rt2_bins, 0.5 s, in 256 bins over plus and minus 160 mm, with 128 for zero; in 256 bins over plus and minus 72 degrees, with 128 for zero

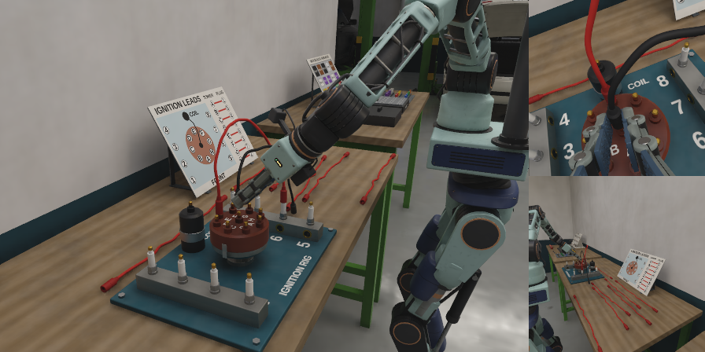R 417 552 985, 70 -9 -71, -14 -99 -1, 15. Base. Camera 53 1239 1328, 39 -85 -36, -91 -42 0

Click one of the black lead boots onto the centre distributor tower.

0 129 127 109 128 128 128 255 128 128 128
